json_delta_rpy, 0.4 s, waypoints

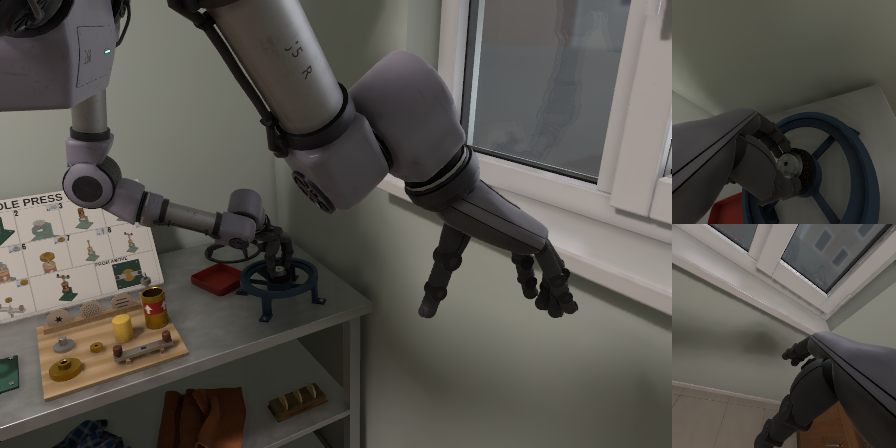R 487 -386 411, 0 0 -100, 100 0 0, 96, tips 15 -12 123, 26 105 124, 5 106 125, -16 106 122, -40 102 103. L 342 381 87, -1 0 -100, -62 -78 1, 36, tips 16 -21 124, 23 -72 126, 5 -72 126, -11 -40 65, -27 -37 59. Base. Camera 253 -793 674, 19 91 -37, 98 -21 -1

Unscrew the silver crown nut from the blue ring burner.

{"right": {"position": {"x": 0.1, "y": -0.1, "z": 0.2}, "rotation": {"roll": 0.0, "pitch": -0.1, "yaw": 0.0}}, "left": {"position": {"x": -0.4, "y": -0.2, "z": 1.6}, "rotation": {"roll": -0.2, "pitch": -0.8, "yaw": -47.6}, "thumb": {"thumb_x": 0.0, "thumb_y": -0.1, "thumb_z": 0.0}, "index": {"index_x": -0.5, "index_y": 0.2, "index_z": 0.1}, "middle": {"middle_x": 0.0, "middle_y": 0.1, "middle_z": 0.0}, "ring": {"ring_x": 0.0, "ring_y": 0.0, "ring_z": 1.0}, "little": {"little_x": -0.4, "little_y": -0.4, "little_z": -0.5}}, "base": {"forward": 0.2, "left": 0.0, "turn_left": 0.0}}
